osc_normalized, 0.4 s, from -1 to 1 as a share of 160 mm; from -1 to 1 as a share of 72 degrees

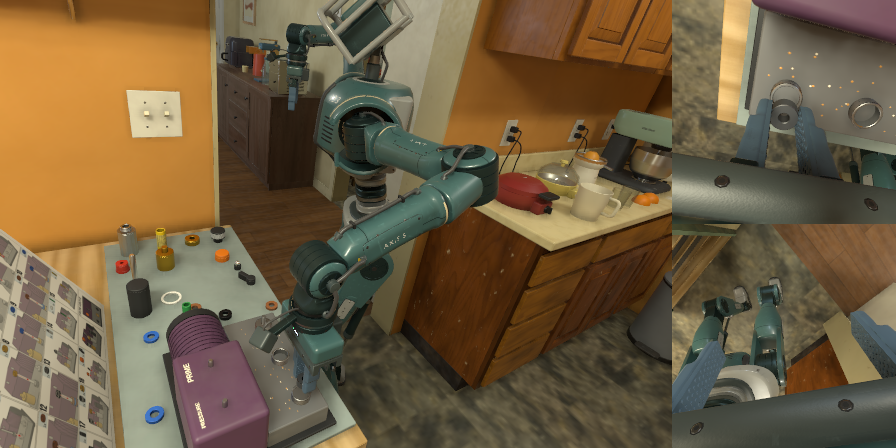R 252 -243 346, 0 0 -100, 0 -100 0, 110. L 136 666 109, -1 0 -100, 50 -87 -1, 22. Base. Camera 157 1067 604, -8 -88 -47, -99 1 13

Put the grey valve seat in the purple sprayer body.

[0.000, 0.000, 0.000, 0.000, 0.000, 0.000, -1.00, 0.002, 0.001, -0.040, 0.000, 0.000, 0.000, 0.68, 0.000, 0.000, 0.000]
